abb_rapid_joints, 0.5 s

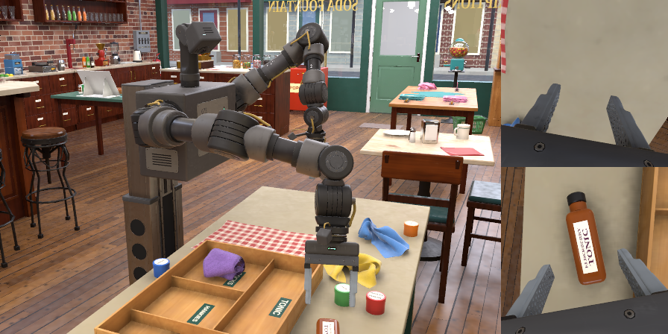R joints 98 30 -122 50 -75 1 5, 665 -504 112, 10 -36 -93, -96 -28 0, 80. L joints 133 22 -146 132 -39 10 -173, 412 238 163, 0 0 -100, -7 100 0, 59. Torso joints 709. Base. Camera 883 -1427 657, -38 88 -26, 92 40 0
T_ROB_R: MoveAbsJ [98.3,30.3,-121.9,49.9,-74.8,1.4,4.7], vmax, fine, tool0;
T_ROB_R: g_MoveTo 80.0;
T_ROB_L: MoveAbsJ [133.4,22.0,-146.5,131.7,-38.9,9.8,-172.6], vmax, fine, tool0;
T_ROB_L: g_MoveTo 58.9;
Set_torso [709.5];
Set_base [0.0,0.0,0.0];

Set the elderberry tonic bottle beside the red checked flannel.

T_ROB_R: MoveAbsJ [93.2,29.3,-122.5,44.7,-70.5,1.8,2.9], vmax, fine, tool0;
T_ROB_R: g_MoveTo 77.0;
Set_base [-0.2,0.0,0.0];
